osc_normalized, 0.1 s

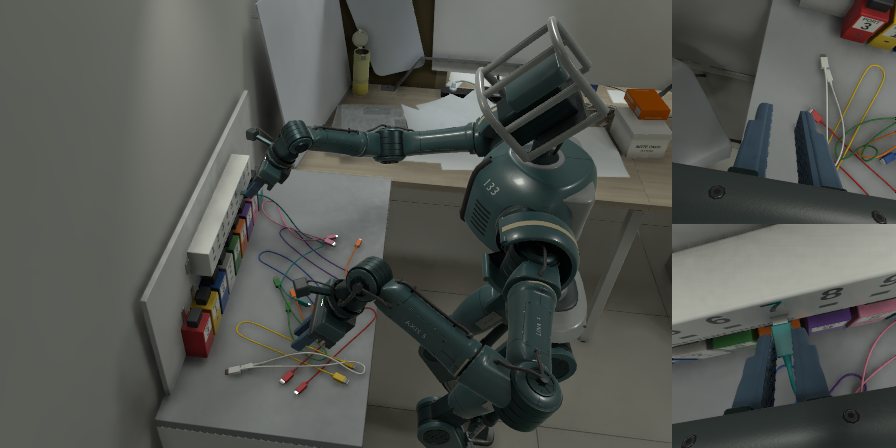R 674 -82 202, 57 -1 -82, 0 -100 0, 15. L 462 409 262, 57 0 -82, 0 -100 0, 20. Base. Camera 313 1136 1175, 9 -75 -65, -99 -13 2

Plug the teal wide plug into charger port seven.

[0.019, 0.001, 0.006, 0.000, 0.000, 0.000, 1.00, 0.000, 0.000, 0.000, 0.000, 0.000, 0.000, 0.64, 0.000, 0.000, 0.000]
